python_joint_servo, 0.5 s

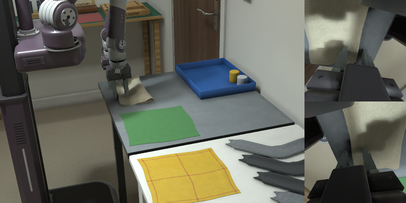R joints -32 40 44 107 -2 -11 -55, 272 -53 25, 0 1 -100, 100 0 0, 37. L joints -27 56 19 126 -1 -21 -61, 272 80 24, 1 -1 -100, -100 -2 -1, 38. Torso joints 791. Base. Camera 21 -1671 766, 21 88 -43, 97 -25 -5
right.servo_j([-0.564, 0.691, 0.759, 1.872, -0.043, -0.190, -0.963])
right.gripper.move(0.037)
left.servo_j([-0.470, 0.972, 0.325, 2.192, -0.025, -0.362, -1.058])
left.gripper.move(0.038)
torso.move(0.791)
base.move(0.000, 0.000, 0.000)

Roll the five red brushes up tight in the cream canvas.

right.servo_j([-0.462, 0.693, 0.611, 1.956, -0.422, -0.169, -0.698])
right.gripper.move(0.049)
left.servo_j([-0.367, 0.905, 0.270, 2.211, -0.266, -0.292, -0.948])
left.gripper.move(0.046)
